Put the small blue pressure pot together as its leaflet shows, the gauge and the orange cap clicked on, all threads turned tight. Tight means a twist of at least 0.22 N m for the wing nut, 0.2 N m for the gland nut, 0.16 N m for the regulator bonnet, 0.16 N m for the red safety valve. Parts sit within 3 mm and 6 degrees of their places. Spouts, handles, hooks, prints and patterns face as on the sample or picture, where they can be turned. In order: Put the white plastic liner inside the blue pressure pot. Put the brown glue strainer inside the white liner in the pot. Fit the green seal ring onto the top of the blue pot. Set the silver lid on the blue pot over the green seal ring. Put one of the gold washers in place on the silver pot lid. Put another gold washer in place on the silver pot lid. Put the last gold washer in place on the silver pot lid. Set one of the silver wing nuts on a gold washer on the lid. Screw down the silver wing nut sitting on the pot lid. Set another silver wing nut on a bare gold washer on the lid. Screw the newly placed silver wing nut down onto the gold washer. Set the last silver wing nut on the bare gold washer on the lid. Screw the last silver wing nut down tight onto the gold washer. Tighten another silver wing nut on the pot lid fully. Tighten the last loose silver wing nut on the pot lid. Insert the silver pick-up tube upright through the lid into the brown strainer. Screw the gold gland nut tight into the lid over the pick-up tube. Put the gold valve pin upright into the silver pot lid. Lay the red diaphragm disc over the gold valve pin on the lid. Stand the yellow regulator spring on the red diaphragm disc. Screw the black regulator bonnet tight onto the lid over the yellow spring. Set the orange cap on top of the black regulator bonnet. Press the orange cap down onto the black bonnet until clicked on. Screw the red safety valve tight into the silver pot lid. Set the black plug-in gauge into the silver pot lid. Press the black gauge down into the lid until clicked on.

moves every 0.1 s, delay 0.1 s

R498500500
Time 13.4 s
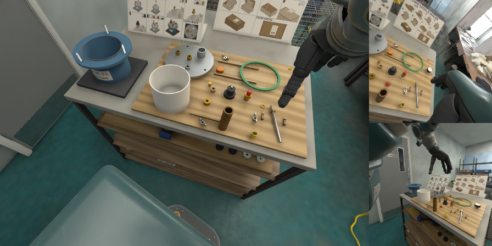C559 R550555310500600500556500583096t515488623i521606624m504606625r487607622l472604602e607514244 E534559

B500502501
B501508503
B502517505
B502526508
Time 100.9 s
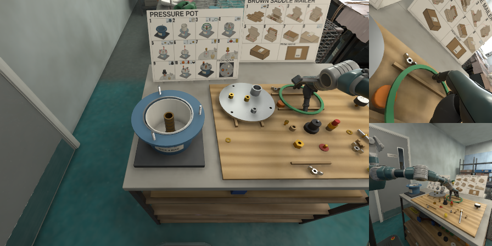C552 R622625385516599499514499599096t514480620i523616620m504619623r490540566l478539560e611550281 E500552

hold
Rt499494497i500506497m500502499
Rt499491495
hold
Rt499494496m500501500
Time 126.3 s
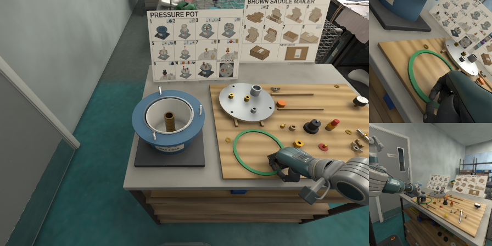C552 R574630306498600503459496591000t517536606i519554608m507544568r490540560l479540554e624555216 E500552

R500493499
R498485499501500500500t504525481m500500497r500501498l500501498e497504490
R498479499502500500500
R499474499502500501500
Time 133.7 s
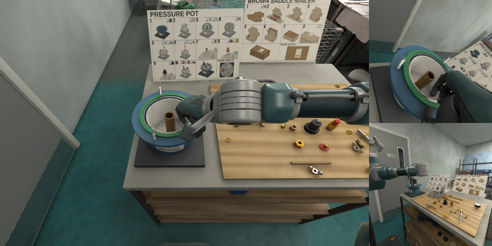C552 R503597325495600506438492578011t517528607i518564608m507544570r490541560l478540555e603544292 E500552

Rt500501500r500500504
hold
Rl500500501
hold
R499496499
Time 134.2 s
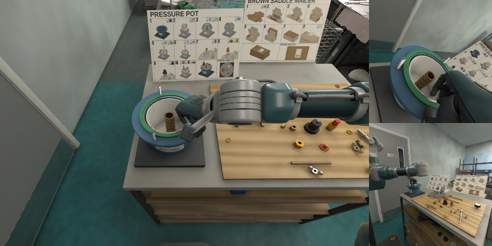C552 R503597325495600506438492578009t517529607i518565608m507543574r490540566l479539559e603544292 E500552

R499489499e500491498
R499485499
R498486499
R499490499
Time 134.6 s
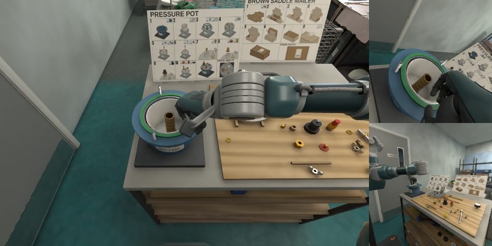C552 R503592325495600506438492578009t517529607i518565608m507543574r490540566l479539560e603541291 E500552

R499495499
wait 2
Rt500499501i499501502m500500501
Rt501493509i499509511m499501512
Rt501478516i500525517m498515535
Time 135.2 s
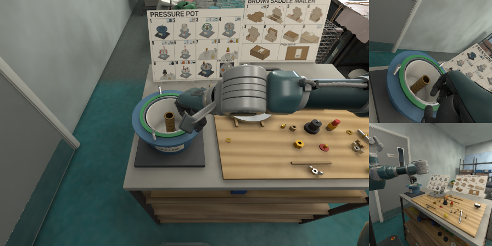C552 R503591325495600506438492578010t517529607i518565608m507543574r490540566l479539560e603540291 E500552

Rt499470516i503534513m499538547
Rt499468507i506527505m501558537
Rt498479501i506513500m502548517
Rt498489498i504506499m501529502
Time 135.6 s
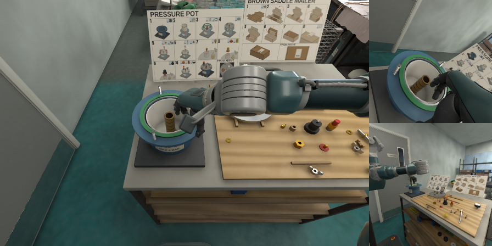C552 R503591325495600506438492578085t517495625i521602625m506589626r490540566l479539560e603540291 E500552

Rm500510499
hold
hold
R499492499t500510501i500495501m500495500
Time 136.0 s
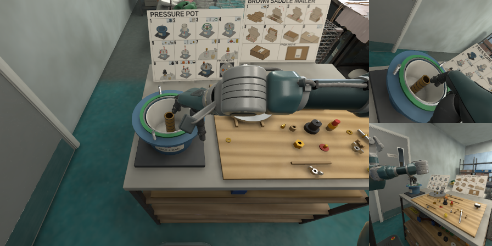C552 R503591325495600506438492578096t515488623i524606624m506606625r490540566l479539560e603540291 E500552

R500483500t500516501i500489501m500489500
R505475505500503500500t500515501i500488501m500488500
R512473511500508500500t500513500i500489500m500488500
R521485519499513500500t500513500i500489500m500488500
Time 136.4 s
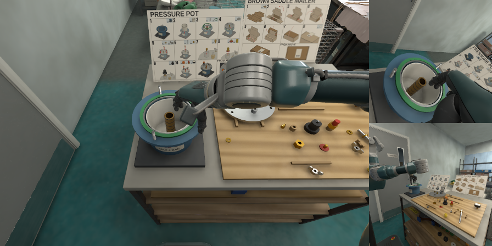C552 R504583327496600506441492580076t515503624i524594626m506595625r490540566l479539560e604536289 E500552

R527500525499516500500t500514500i500489500m500488500e510501489
R530510527499517500500t500514500i500489500m500488500e509504490
R530512527499518500500t500510500i500489500m500488500
R530514527499518500500t500503500i500488500m500488500
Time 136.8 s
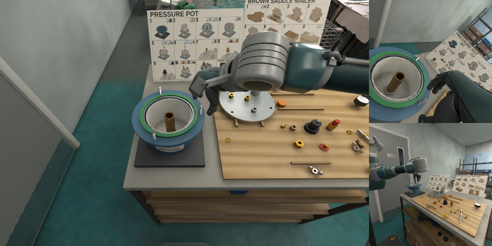C552 R515583337497600506459493591049t515518624i523582626m506581626r490540566l479539560e607537286 E500552

R530514528499518499500t500502500i500494500m500495500
R530513527499518499500t500499500
R530513527499517500500t500512498i500494499m500495498r500500499l500501499
R531513527499517500500t500501500i500498500m500497500r500500501l500501500
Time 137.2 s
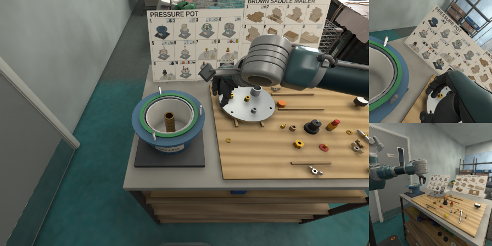C552 R528589349498600504485496599034t515522624i524572626m506572626r490540566l479539560e608540285 E500552

R531513527499518499500t500509498i500494499m500495499r500500499e499503502
R530513527499518499500t500496501i500501500m500501501r500500501e496501505
R529512528499518499500
R530512527499518500500l501499500
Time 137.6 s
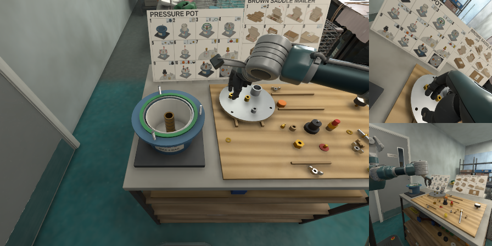C552 R542595361499600502511498599023t515529623i524567625m506568625r490540565l478540559e608542286 E500552

R531512527500518500500
R530513527500517499500
R529513526499517499500
R524517522499514499500
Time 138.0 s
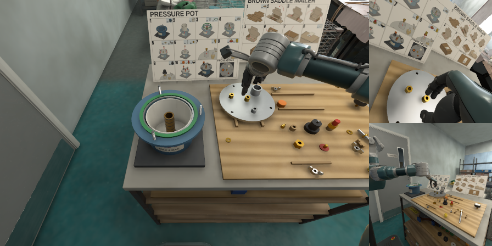C552 R557602375500600501540500592030t515525625i524569625m506569625r490540566l479539560e604545291 E500552

R518520516500511500500e492506509
R509518508500506500500
R503513502
R499507499
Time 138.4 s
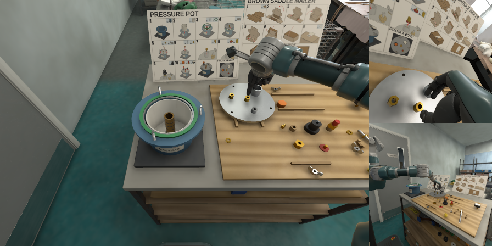C552 R564609381500600499552501585030t515524625i524569625m506569625r490540566l479539560e602547293 E500552

hold
hold
hold
hold
R499505498
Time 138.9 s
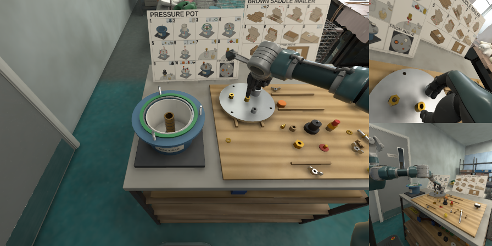C552 R564611382500600500552501585030t515524625i524569625m506569625r490540566l479539560e602548293 E500552

R499510498
R499515498
R499517498501501499500
R499515498
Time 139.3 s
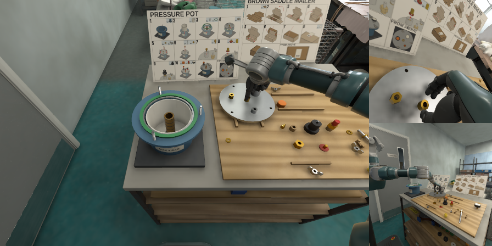C552 R564617381500600500552500585028t515524625i524569625m506567625r490540566l479539560e601551294 E500552

R500512498
R502507499m500504501
Rm500505501
Rm500506501
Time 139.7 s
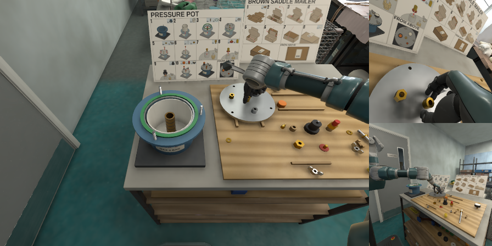C552 R564619381501600501552498585028t515524625i524569625m506566625r490540566l479539560e601552294 E500552

Rm500506501
hold
Rm500505501
hold
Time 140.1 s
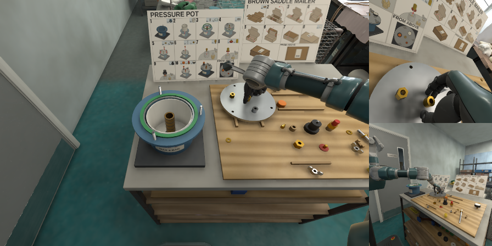C552 R564620381501600501552499585030t515524625i524569625m506569625r490540566l479539560e601552294 E500552

hold
Rt500506500i500496500m500496500
Rm500495500
Rt500506500i500496500m500495500
Rt500505500i500496500m500501500
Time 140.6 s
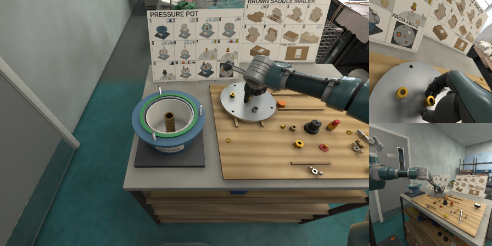C552 R564620381501600501553499585021t515530625i524565625m507567626r490540566l479539560e601552294 E500552

Rt500505499i500496500
Rt500505500i500495500
Rt500504500i500501500
Rt500503500
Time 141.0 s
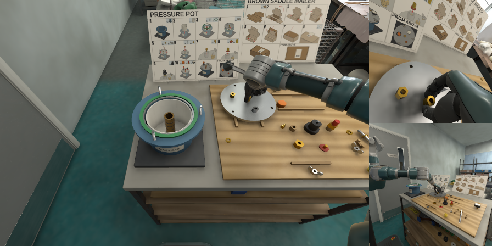C552 R564620381501600501553499585015t516535625i524563626m507568626r490540566l479539560e601552294 E500552

Rt499504500
Rt500505498i499495499m499496499
Rt502518493i498488497m499489496r500500497l500501498
Rt504530485i497482494m499483493l500500497
Rt504533483i497482493m499482492r500500497
Rr500500497l501500497
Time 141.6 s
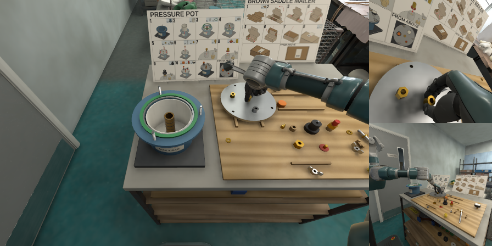C552 R564620381501600500553499585011t515538624i523562625m506566625r490540564l479539558e601552294 E500552

Rr500500497
Rr500500497l501501498
Rr500500497l500500498
hold
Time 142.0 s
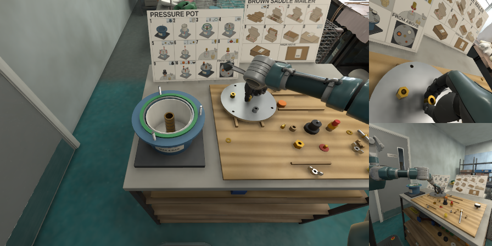C552 R564620381501600500553499585010t516539624i523561625m505566625r490540560l479540554e601552294 E500552

Ri498483493r500501497l500500498
hold
R499498499
Ri497484494r500501499l500501499
hold
hold
Rt503531484r499501499l502498503
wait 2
